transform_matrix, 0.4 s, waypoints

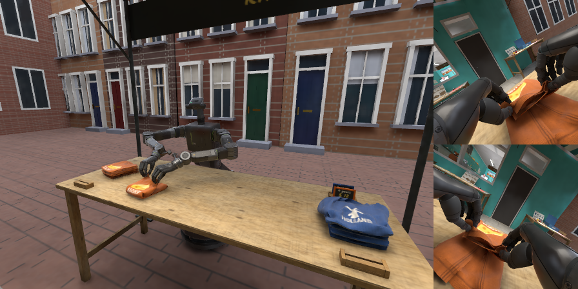R 674 27 72, 46 23 -86, 88 4 48, 0, tips 16 42 123, 21 56 125, 4 55 125, -12 51 122, -28 53 109. L 698 140 71, 42 -31 -85, -85 20 -49, 2, tips 16 -39 124, 21 -56 125, 4 -57 125, -12 -59 121, -28 -54 109. Base. Camera 1430 1049 545, -82 -53 -22, -54 84 0
right matrix: -0.148 0.877 0.457 0.674 0.972 0.044 0.231 0.027 0.182 0.479 -0.859 0.072; gripper: 0.000; thumb: 0.016 0.042 0.123; index: 0.021 0.056 0.125; middle: 0.004 0.055 0.125; ring: -0.012 0.051 0.122; little: -0.028 0.053 0.109
left matrix: -0.319 -0.851 0.417 0.698 -0.929 0.195 -0.313 0.140 0.185 -0.488 -0.853 0.071; gripper: 0.002; thumb: 0.016 -0.039 0.124; index: 0.021 -0.056 0.125; middle: 0.004 -0.057 0.125; ring: -0.012 -0.059 0.121; little: -0.028 -0.054 0.109
base: 0.000 0.000 0.000

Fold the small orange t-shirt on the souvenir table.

right matrix: -0.120 0.922 0.369 0.667 0.972 0.033 0.233 0.027 0.202 0.386 -0.900 0.063; thumb: 0.016 0.048 0.121; index: 0.020 0.050 0.123; middle: 0.004 0.054 0.124; ring: -0.012 0.050 0.122; little: -0.028 0.052 0.109
left matrix: -0.305 -0.898 0.318 0.691 -0.930 0.209 -0.303 0.140 0.205 -0.388 -0.899 0.063; gripper: 0.000; thumb: 0.016 -0.047 0.121; index: 0.021 -0.051 0.123; middle: 0.004 -0.054 0.123
